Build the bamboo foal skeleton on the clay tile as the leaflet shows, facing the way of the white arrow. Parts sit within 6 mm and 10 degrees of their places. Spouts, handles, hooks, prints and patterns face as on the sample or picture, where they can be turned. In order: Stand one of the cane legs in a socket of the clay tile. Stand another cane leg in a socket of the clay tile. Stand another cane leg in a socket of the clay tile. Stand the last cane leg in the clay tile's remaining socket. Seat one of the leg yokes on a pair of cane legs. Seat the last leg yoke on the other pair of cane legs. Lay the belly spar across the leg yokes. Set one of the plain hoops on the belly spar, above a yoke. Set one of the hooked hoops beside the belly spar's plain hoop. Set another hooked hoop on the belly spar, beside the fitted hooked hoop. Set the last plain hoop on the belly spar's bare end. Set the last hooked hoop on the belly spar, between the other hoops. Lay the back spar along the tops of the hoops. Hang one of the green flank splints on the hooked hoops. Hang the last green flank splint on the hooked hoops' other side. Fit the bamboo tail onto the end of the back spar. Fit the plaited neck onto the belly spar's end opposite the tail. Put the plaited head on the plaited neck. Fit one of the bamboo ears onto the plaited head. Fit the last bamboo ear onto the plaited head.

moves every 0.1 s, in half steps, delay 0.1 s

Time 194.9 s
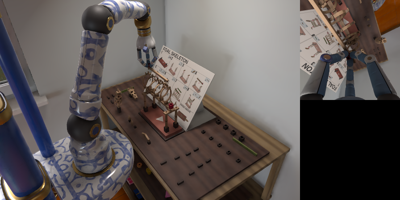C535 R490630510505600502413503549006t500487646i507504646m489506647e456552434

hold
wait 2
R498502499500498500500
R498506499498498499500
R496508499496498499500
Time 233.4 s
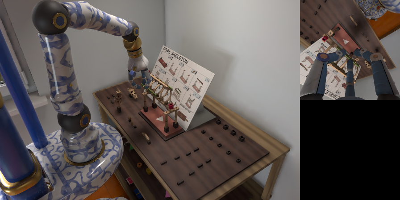C535 R484639479513599504423508564024t500480647i518510646m483510647e428544418

R501500484503538503500
R502500482501540504500
R504500482501540504500
R503498484501538503500
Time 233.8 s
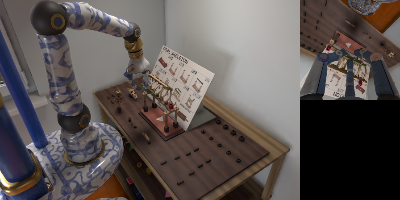C535 R484639474511599502448504585024t500480647i518510646m483510647e428544416

R501498484501538503500
R502500482501538504500
R504500482501540504500
R504500482501540503500
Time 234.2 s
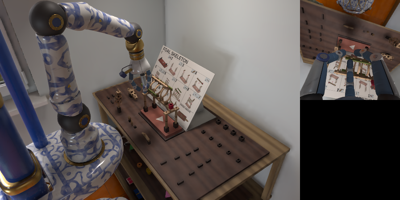C535 R484639471509600500474502596024t500480647i518510646m483510647e427544416

R503500484499538502500
R504500482499538502500
R503502484499538502500
R502510482499540502500
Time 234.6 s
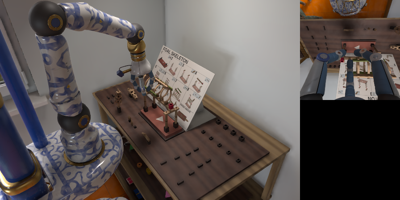C535 R485639467507600499502501600024t500480647i518510646m483510647e427544415

R502524482499538504500
R504548482499538504500
R503570484499540502500
R503584484500540500500
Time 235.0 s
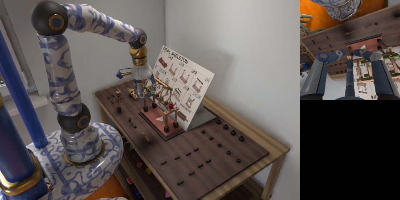C535 R486644463504600497530502595024t500480647i518510646m483510647e429544417

R503592484500540500500
R503596484499540502500
R503594484499538502500e543514564
R502594486498538499500e545520571
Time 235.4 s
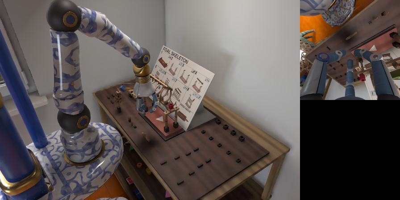C535 R486663460501600495557503582024t500480647i517510646m483510647e437545426

R501588490498538499500
R501578490498540499500
R502562492498536499500
R501538496500524500500
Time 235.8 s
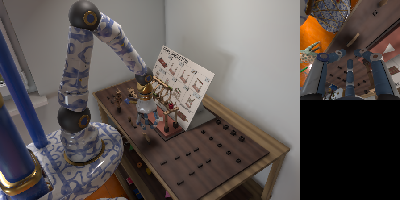C535 R486682457499600493578505563024t500480647i517510646m483510647e447550440

R500518500500514500500
R500506500
R500502500500502500500
hold
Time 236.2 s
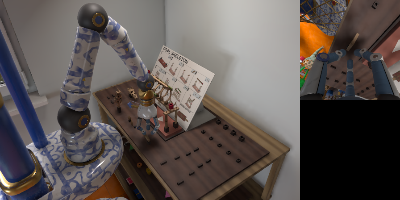C535 R486687456498600493585505552024t500480647i517510646m483510647e450553445

R500498500
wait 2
R500500500
R501506498
R501516498501500498500
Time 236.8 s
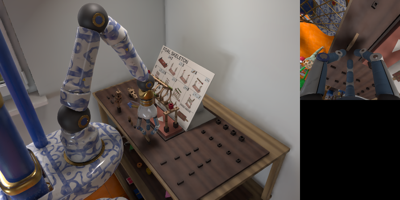C535 R486687456498600493585505552024t500480647i517510646m483510647e450553445

R501528496
R499536496501500498500
R499538496
R499534497t500503500i498499500m502498500
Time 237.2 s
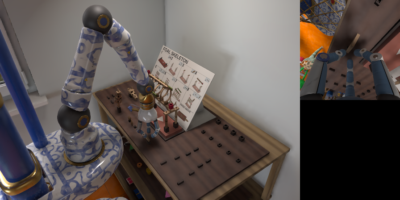C535 R486693456499600493585504552024t500480647i518510646m483510647e454556448

R499524497t500506500i496498500m504497500
R501512498m504497500
Rt500506500i496498500m505498500
Rt500501500i496498500m505498500
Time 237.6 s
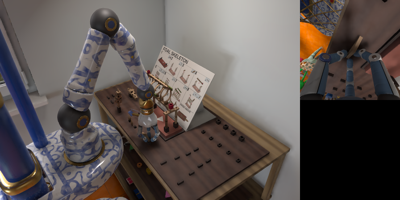C535 R486698455499600493585504552017t500485647i515509646m486508647e458559450

Ri496498500m505498500
Ri496497500m505497500
Ri496497500m505497500
Ri496497500m501499499
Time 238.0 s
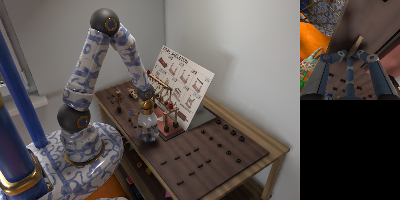C535 R486698455500600493585504552011t500485647i511507647m490506647e458559450

Rt500508496i493496496m508495495
Rt500515492i487492490m515490489
Rt500520489i482488485m520486484
Ri484489487m518487486
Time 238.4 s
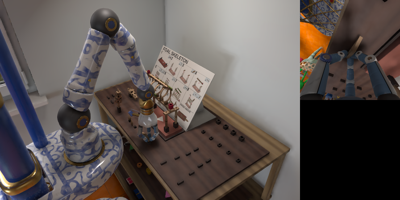C535 R486698455500600493585504552005t500485647i507505646m493505646e458559450

Ri485489488m517488487
Rt500518491i485489489m516487488
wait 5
Rt500518490i486488488m515486487
hold
hold
hold
R500496500
R500488500
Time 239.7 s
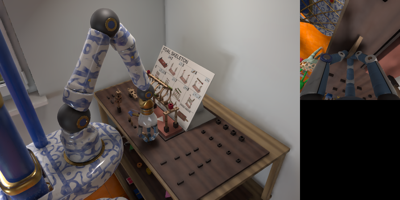C535 R486698455500600493585504552003t500486647i506504645m495504645e458559450

R500472500i487487489m514485488
R499452502
R497430503
R494416506i483490487m518489486
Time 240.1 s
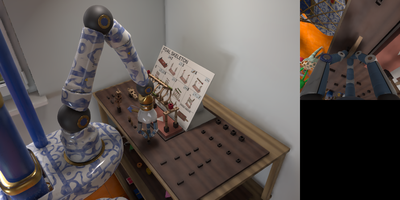C535 R486691456500600493585504552003t500486647i506504645m495504645e454556447

R484410516
R476410530
R467414544499500502500
R463420558501500503500
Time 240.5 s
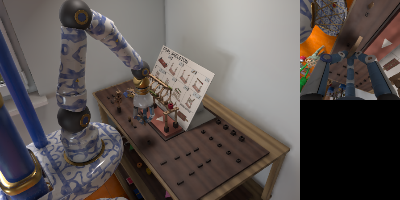C535 R483674459500600494585503552003t500486647i506505645m495505645e440547435

R464424568
R468426576502498501500
R477428581
R487430582501500503500
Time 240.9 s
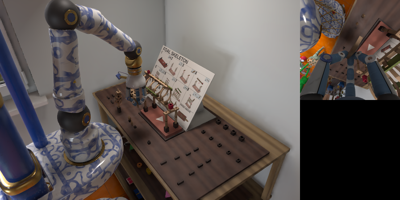C535 R476656475500600495585503553003t500486646i506505645m495505645e433545428

R501430584503500503500
R511428583
R525428581
R534430578502498501500
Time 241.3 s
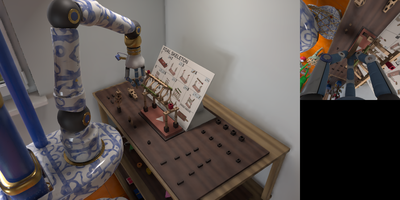C535 R476643490499600496585503553003t500486646i506505645m495505645e433546432

R544432573504498501500m517487487
R549438566
R546460554
R539486542502498501500
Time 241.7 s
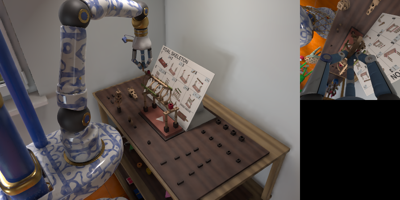C535 R484629505498600498584503554003t500486647i506505645m495505645e437549442

R526504525
R513512512502500501500
hold
hold
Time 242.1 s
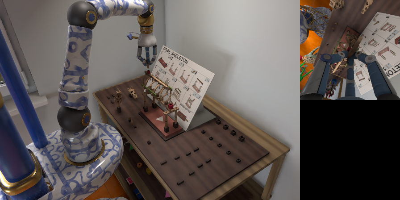C535 R490628511498600498584503554003t500486647i506505645m495505645e441552448

hold
R500500500
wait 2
R500502500
R500504500499500502500
R502506501498500506500
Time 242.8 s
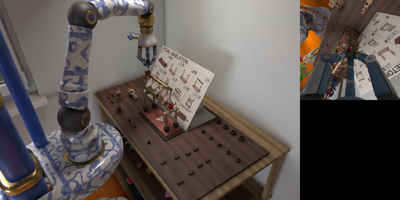C535 R490628511498600499584503554003t500486647i506505645m495505645e441552448

R504508499498502508500
R503510499498502506500
R500510500
R500510500501500503500
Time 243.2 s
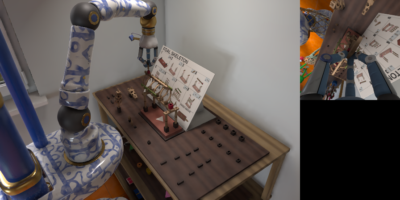C535 R490630511494600497584507553003t500486647i506505645m495505645e443553450

R502512501
R503512499
R498510499
R498512499
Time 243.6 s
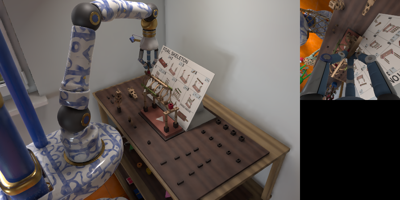C535 R491632511493600498584507553003t500486646i506505645m495505645e444554451

R500512500
R500512500
R500510500
R500510500
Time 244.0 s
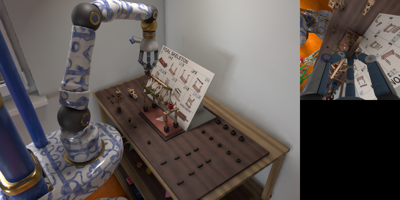C535 R490634511493600498584508553002t500486646i506505645m495505645e444554451

hold
R500508500
R500508500
R500500500
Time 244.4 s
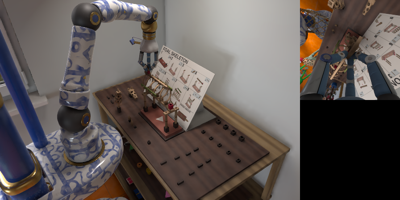C535 R490635511493600498584507553002t500486646i506505644m495504645e444554451

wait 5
R500500500t500514493i486491491m513489490
R500498500t500506498i495497497m505495497
Rt500499500i501500500m499500500
R500498500i501501500m499501500
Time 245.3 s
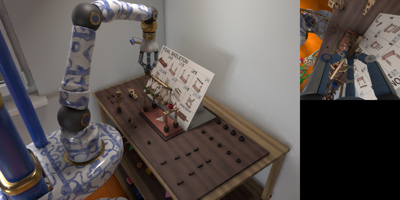C535 R490635511493600498584508553003t500486647i506505645m495505645e444554451

Rt500499499i501501499m499501499
Rt500499499i502501499m498501499
Rt500497500i503501500m497501500
Rt500497499
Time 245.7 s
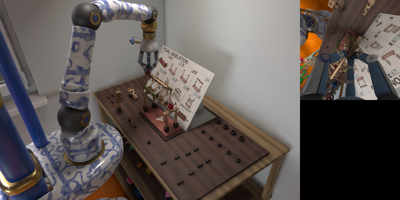C535 R490635511493600498584507553008t500483647i508506645m493506645e444554451

Rt500498500i503501501m496502501
Rt500501500i504502501m495502501
R500496500i504502501m495502501
R500488500m496501501
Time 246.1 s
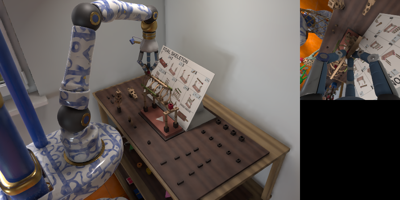C535 R490635511493600498584507553015t500481646i512507645m489508646e444554451

R503470499i502501501
R503456499500496500500
R496456499504488501500m499500500
R488464498508478502500t500497500i503501500m497501500
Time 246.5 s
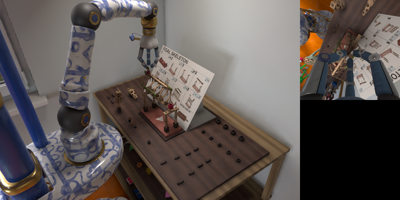C535 R491629511493600498584507554019t500482647i515509646m485509646e444553450

R480478496511472504500t500492500i508504500m492504500
R470492495514468502500t500487500i512506500m488507500
R456498493516466503500t500488500i512506500m488507500
R444500491516466503500t500492500
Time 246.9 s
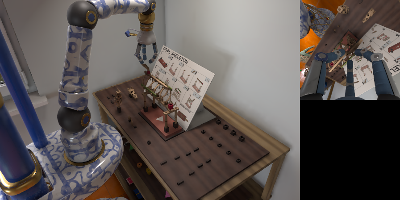C535 R488624511491600503574505567029t500477647i519511646m481511646e442551445

R438508491516466503500m496502500
R433518492516466501500
R432538491517466499500
R432556491517468499500
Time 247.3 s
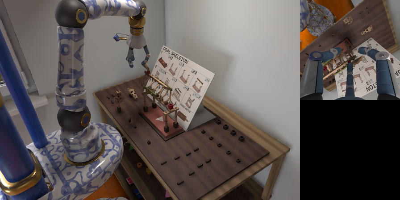C535 R474626509488598513552495585050t500467647i529516646m471516646e436547435

R433574492515468498500
R439582493515468498500
R445586495518468497500
R453582496518468497500
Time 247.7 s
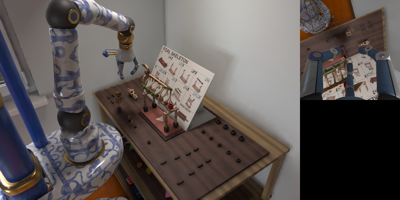C535 R460640508485597521531484594050t500467647i529516646m471516646e432545430

R466570496518468497500
R478556497516470495500
R489534496512480495500
R495516496507488498500
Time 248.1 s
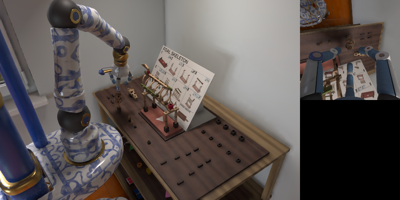C535 R452655507482594529508472596050t500467647i529516646m471516646e433546432

R498506499
hold
hold
hold
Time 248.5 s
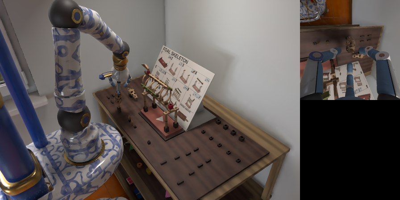C535 R451658507481593531503469595050t500467647i529516646m471516646e434546432

hold
R499506504
R496516505
R493530510502500501500
R491542514
R490550518
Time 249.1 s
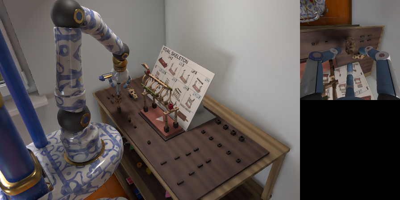C535 R450661508481593531503469595050t500467647i529516646m471516646e435547435

R488552519
R488552517
R490552518t500503500i498499500m502499500
R491546516t500505500i496498500m504498500
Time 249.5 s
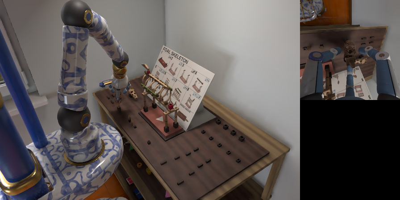C535 R448672512481593531503468595050t500467647i529516646m471516646e439550444

R492538512t500505500i496498500m504498500
R496524507t500505500i496498500m504498500
R498512506t500505500i496498500m504498500
Rt500505500i496498500m504498500
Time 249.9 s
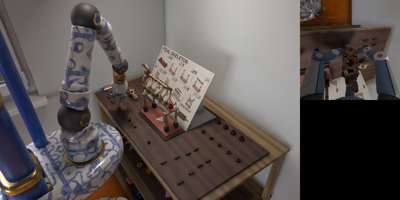C535 R446680514481593531503468595041t500472647i525514646m475514646e443554451

Rt500505500i496498500m504498500
Rt500500499i500501500m501499500
Rt500505497i493496497m506496497
R500500500t500511496i486492494m513492494
Rt500511496
hold
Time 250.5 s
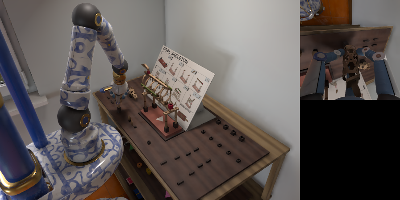C535 R446681515481593532503468595033t500477646i522513646m478512646e444554451

Ri488493495
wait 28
Ri488492495m512494495
hold
R500496500
R500492500
R500478500
R501460498
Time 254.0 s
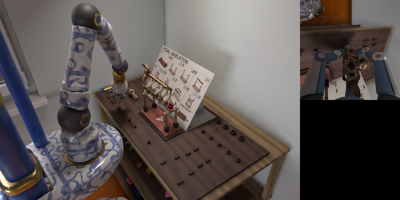C535 R446680515481593532503468595033t500477646i522513646m479513646e443554451

R499438496
R503420490
R509410478i487492494m513493494
R518410457t500511496i485491493m514492494
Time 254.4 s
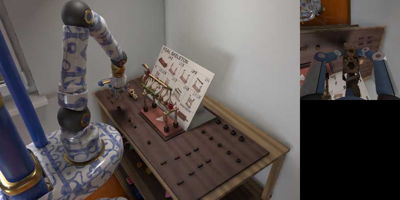C535 R447668514481593532503468595033t500477646i522513646m479513646e437549443

R527414441t500513495i483490492m516491493
R537420430i482489491m517491492
R544424428500500500500
R546428426
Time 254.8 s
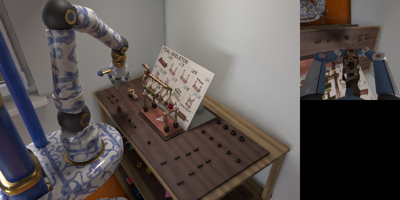C535 R452650503482593532503468595033t500477646i522512646m479512646e430544425

R549430430
R555428431498498499500
R562428438499498497500
R564428443
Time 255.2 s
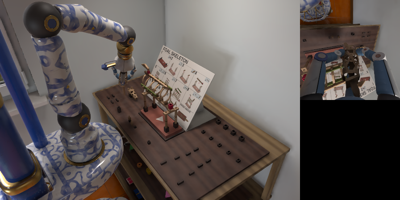C535 R461636490482593533503467594032t500477646i522512646m479513646e424544411

R569428446
R574432450
R581444454
R591458457500500500500
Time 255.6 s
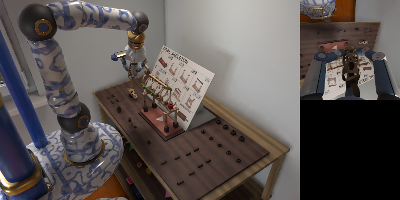C535 R477619477483593533502467594032t500477646i522512646m479513646e423544409

R600472462501500498500
R606486469
R606498477
R599506485501500498500
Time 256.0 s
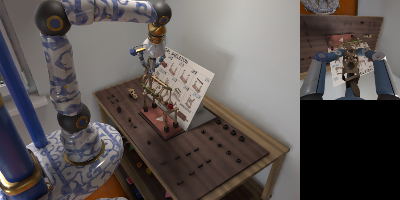C535 R497613469483593533502467594032t500477646i522512646m479513646e433544417

R583518490
R556536495
R534556500
R515572500501500498500t500511496i485491493m514492494e518508522
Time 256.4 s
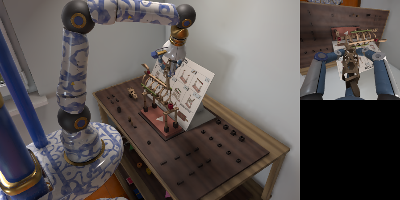C535 R514617466483593533502467594032t500477646i522512646m479513646e446547427

R504574501t500512495i483490492m515491493
R499568502t500513494i482490491m516490492
R500548500
R500526500
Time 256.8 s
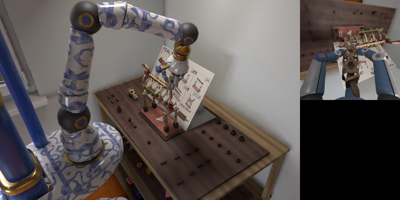C535 R516632466483593533501467594032t500477646i522512646m479512646e450549431

R500512500t500511496i486491493m514492494
R500504500t500509497i488492495m512494495
hold
hold
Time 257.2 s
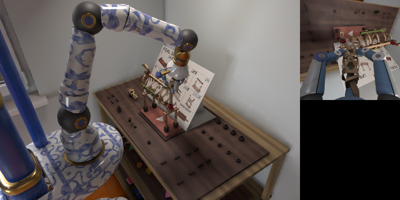C535 R516636466483593533501467594033t500477646i522512646m479512646e451549432

hold
hold
R499502502
R497504503498500499500
R497506503496500499500
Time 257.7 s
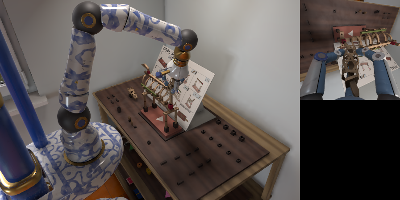C535 R516636467483593533501467594033t500477646i522512646m479512646e451549432

R497504503
hold
R500502500
hold
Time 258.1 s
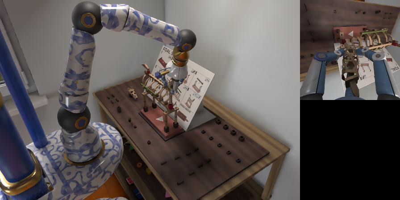C535 R515637467484593532501468595033t500477646i522512646m479512646e450549432

R500500500
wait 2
R500500500499500502500
R500502500
R500506500497500501500
